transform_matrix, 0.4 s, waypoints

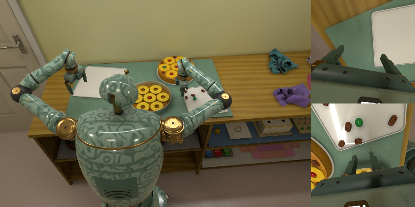R 520 -317 84, -2 0 -100, -100 -9 2, 36. L 486 307 167, 0 1 -100, 89 -46 0, 110. Base. Camera -464 -189 1078, 67 3 -75, 2 -100 -2
right matrix: 0.093 -0.996 -0.018 0.520 -0.996 -0.093 -0.002 -0.317 0.000 0.018 -1.000 0.084; gripper: 0.036
left matrix: 0.463 0.886 -0.002 0.486 0.886 -0.463 0.005 0.307 0.004 -0.004 -1.000 0.167; gripper: 0.110
base: 0.000 0.000 0.000

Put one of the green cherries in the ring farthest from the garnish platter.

right matrix: 0.092 -0.996 -0.019 0.519 -0.996 -0.092 -0.008 -0.397 0.006 0.019 -1.000 0.073
left matrix: 0.463 0.886 0.000 0.486 0.886 -0.463 0.006 0.307 0.006 -0.003 -1.000 0.167
